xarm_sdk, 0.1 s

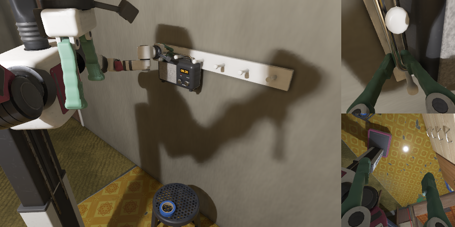R 271 -287 1441, 0 0 -100, 0 -100 0, 100. L 444 591 1269, 63 75 -21, -13 -17 -98, 12. Camera 400 -631 1585, 3 86 -51, 100 -4 -1
right.set_servo_cartesian([270.6, -286.7, 1441.1, -180.0, 0.0, 0.0])
right.set_gripper_position(850)
left.set_servo_cartesian([444.1, 590.6, 1268.6, -102.1, -0.3, -39.9])
left.set_gripper_position(103)

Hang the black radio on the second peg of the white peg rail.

right.set_servo_cartesian([270.5, -287.2, 1441.0, -180.0, 0.0, 0.0])
left.set_servo_cartesian([441.1, 587.4, 1269.3, -102.1, -0.4, -39.9])
left.set_gripper_position(60)
